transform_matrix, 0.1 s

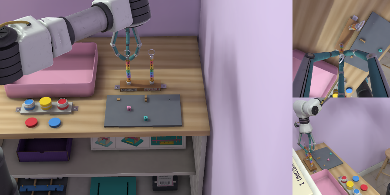R 652 -12 152, 0 0 -100, -81 -59 0, 14, tips 0 -13 200, 12 7 199, -12 7 200. Base. Camera -436 -1002 1231, 58 48 -66, 63 -78 -2
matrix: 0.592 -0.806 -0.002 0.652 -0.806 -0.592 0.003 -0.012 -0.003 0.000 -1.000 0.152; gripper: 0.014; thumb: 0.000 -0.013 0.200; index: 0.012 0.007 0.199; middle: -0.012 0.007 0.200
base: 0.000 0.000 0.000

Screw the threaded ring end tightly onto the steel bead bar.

matrix: 0.507 -0.862 -0.003 0.652 -0.862 -0.507 0.004 -0.012 -0.005 0.000 -1.000 0.152; gripper: 0.000; thumb: 0.000 -0.011 0.200; index: 0.010 0.006 0.199; middle: -0.009 0.005 0.200
